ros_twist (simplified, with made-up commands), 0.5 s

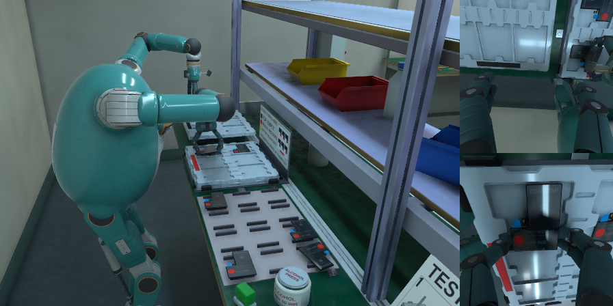R 353 123 40, 9 -8 -99, 100 2 9, 71, tips 0 -47 145, 12 41 146, -12 41 146. L 323 318 211, 0 1 -100, 0 -100 -1, 126, tips 0 76 146, 12 -74 147, -12 -74 147. Base. Camera 75 -1392 709, 22 89 -40, 97 -23 1

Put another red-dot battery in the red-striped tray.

right_twist: {linear: {x: 0.000, y: 0.000, z: 0.000}, angular: {x: 0.00, y: 0.00, z: 0.00}}
right_gripper: {position: 0.077}
right_thumb: {thumb_x: 0.000, thumb_y: -0.027, thumb_z: 0.001}
right_index: {index_x: 0.000, index_y: 0.024, index_z: 0.002}
right_middle: {middle_x: 0.000, middle_y: 0.024, middle_z: 0.002}
left_twist: {linear: {x: 0.000, y: 0.000, z: 0.000}, angular: {x: 0.00, y: 0.00, z: 0.00}}
left_gripper: {position: 0.126}
left_thumb: {thumb_x: 0.000, thumb_y: 0.000, thumb_z: 0.000}
left_index: {index_x: 0.000, index_y: 0.000, index_z: 0.000}
left_middle: {middle_x: 0.000, middle_y: 0.000, middle_z: 0.000}
cmd_vel: {linear: {x: 0.000, y: 0.000}, angular: {z: 0.000}}
